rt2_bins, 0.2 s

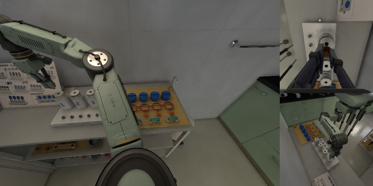R 657 431 236, 0 0 -100, 100 0 0, 12. Base. Head -5 45. Camera 237 -7 549, 71 -6 -71, -9 -100 0

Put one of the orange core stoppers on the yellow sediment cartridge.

0 128 128 127 128 128 128 255 128 128 128 128 128
